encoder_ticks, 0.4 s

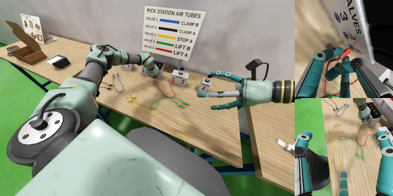R joints 60 34 -35 122 -115 95 -97, 436 -30 318, 9 81 -58, 83 -38 -40, 142, tips 0 -82 147, 71 41 147, -71 41 147. L joints 85 42 -110 69 -110 44 33, 692 333 52, 50 -9 -86, 86 19 48, 19, tips 0 -29 101, 12 -2 145, -12 -2 145. Torso joints 427. Base. Head 33 52. Camera 90 41 606, 52 33 -79, 54 -84 0
2733,2437,1652,3436,734,3132,948,142,0,-82,147,71,41,147,-71,41,147,3015,2530,794,2837,797,2550,2425,19,0,-29,101,12,-2,145,-12,-2,145,427,0,0,2048,2419,2638

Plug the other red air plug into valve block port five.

2732,2437,1652,3435,735,3132,947,142,0,-82,147,71,41,147,-71,41,147,3037,2498,755,2835,728,2586,2470,4,0,-28,102,-3,0,138,4,0,138,427,0,0,2048,2419,2638
